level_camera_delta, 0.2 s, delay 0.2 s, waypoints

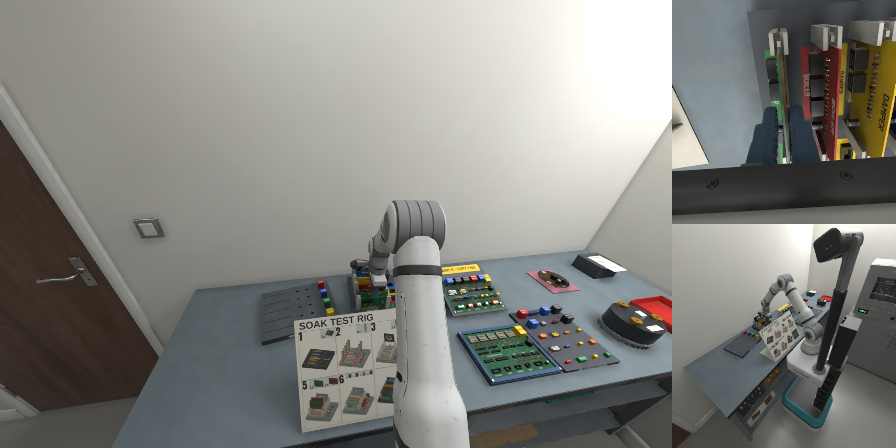R 151 673 637, 0 100 1, -5 -1 100, 10. Base. Camera 791, 0 49 87, 100 0 0

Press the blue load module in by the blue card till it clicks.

R500492500500500500506 B500500500
